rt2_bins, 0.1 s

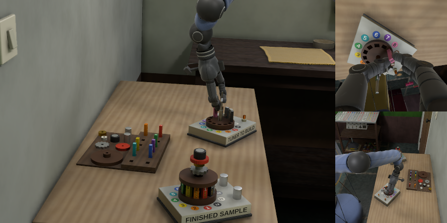R 656 -227 106, -28 -13 -95, -14 -97 17, 15, tips 0 -12 177, 15 12 178, -15 39 178. Base. Camera 789 1602 718, 2 -94 -33, -100 -3 4

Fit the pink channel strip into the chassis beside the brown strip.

0 128 128 125 128 128 128 254 128 128 128 128 128 128 128 128 128 128 128 128
